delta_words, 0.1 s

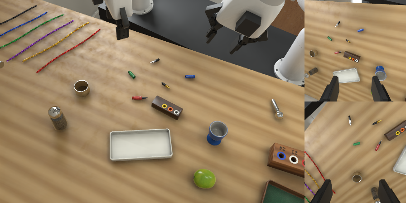R -73 527 581, 0 100 1, 38 0 -92, 74. L 179 477 481, -27 95 12, 92 29 -24, 54. Camera 759, 3 84 54, 100 -3 0

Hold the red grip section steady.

R right 7 down 15 near 12 cw 26 close 5 L left 16 down 4 near 13 tipaway 9 ccw 11 tipleft 10 close 18
